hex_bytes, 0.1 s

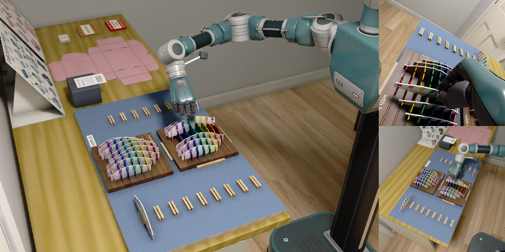R 1 839 1202, 13 99 -3, 22 -6 -97, 0, tips 15 40 124, 17 51 125, 7 45 62, -10 43 56, -22 42 50. Camera 947, 0 59 81, 100 1 0

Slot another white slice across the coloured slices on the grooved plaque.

8038018058007F07FFFE7800800800800800800800800800800800800800800800
